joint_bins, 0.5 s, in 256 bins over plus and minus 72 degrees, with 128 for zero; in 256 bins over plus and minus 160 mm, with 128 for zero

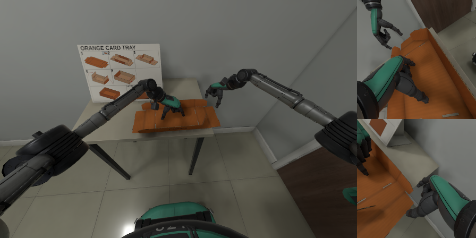R joints 67 49 -62 74 81 -53 -3, 625 -254 49, -9 14 -99, 92 38 -3, 53, tips 15 0 125, 15 93 125, 6 44 75, -10 41 66, -22 39 60. L joints 65 14 -61 64 79 -66 -48, 560 -32 13, 0 1 -100, -12 99 1, 71, tips 15 12 123, 15 -103 124, 6 -43 75, -10 -40 66, -21 -39 60. Torso joints 242. Camera 136 -9 490, 64 -8 -76, -10 -99 1

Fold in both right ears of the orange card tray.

116 144 126 164 112 134 156 141 128 128 128 128 128 128 128 128 128 128 128 128 128 128 128 128 128 128 127 128 128 127 147 128 128 128 128 128 128 128 128 128 128 128 128 128 128 128 128
